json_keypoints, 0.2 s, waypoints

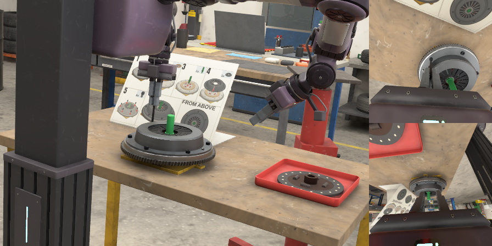R 351 -272 987, 0 70 -71, -100 0 0, 30. L 434 119 949, -10 -2 -100, 25 -97 0, 5. Base. Camera -891 -815 1296, 83 51 -24, 54 -84 9
{"right": {"points": [350.4, -356.4, 1072.5, 375.7, -271.9, 987.5, 326.2, -271.7, 987.3]}, "left": {"points": [445.1, 121.5, 1068.1, 436.8, 106.4, 948.6, 430.5, 130.9, 948.7]}, "base": [0.0, 0.0, 0.000]}

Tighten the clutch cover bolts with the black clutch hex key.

{"right": {"points": [350.5, -356.3, 1072.5, 375.8, -271.8, 987.4, 326.3, -271.7, 987.3]}, "left": {"points": [451.2, 122.3, 1062.0, 438.8, 108.0, 943.0, 433.8, 127.3, 942.9]}, "base": [-0.1, -0.1, 0.000]}
